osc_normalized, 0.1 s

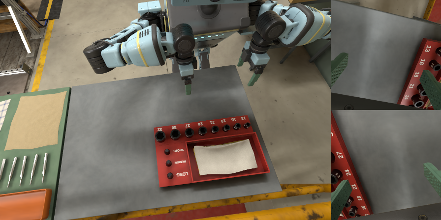R 405 -134 171, 13 6 -99, -99 0 -13, 110. L 406 126 171, 16 -5 -99, 99 -1 16, 110. Base. Camera 802 -240 775, -42 0 -91, 13 99 -6

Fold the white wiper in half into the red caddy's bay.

done
